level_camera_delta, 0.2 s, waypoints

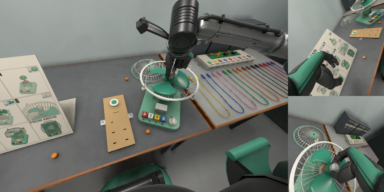R 116 258 332, 0 100 1, 49 0 87, 22, tips 15 29 124, 24 64 125, 6 67 126, -10 43 56, -22 42 51. L -440 201 17, 0 100 0, -28 0 -96, 39, tips 15 -20 124, 24 -74 125, 6 -74 125, -10 -40 66, -21 -39 59. Base. Camera 445, 4 78 63, 100 -5 0

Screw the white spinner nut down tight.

R501500499499501500501t500500500i500502500m500501500r500500500l501499500 L501499499500500500499t500500500i500500500m500500500r500500500l500500499 B500500500
